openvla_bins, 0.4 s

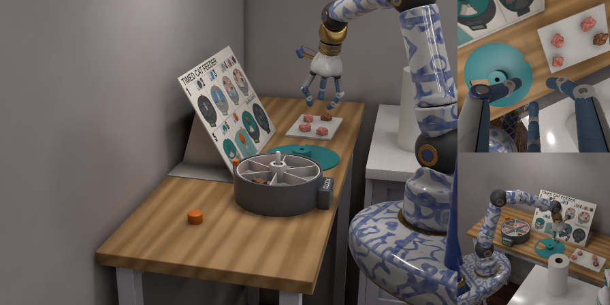R 258 -146 1770, -8 84 54, 94 -11 32, 45, tips 0 -30 146, 27 15 146, -27 15 146. Base. Camera 641, -2 -93 -36

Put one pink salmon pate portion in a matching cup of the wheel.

143 135 197 95 164 126 81 128 128 128 128 128 128 128 128 128 128 128 128
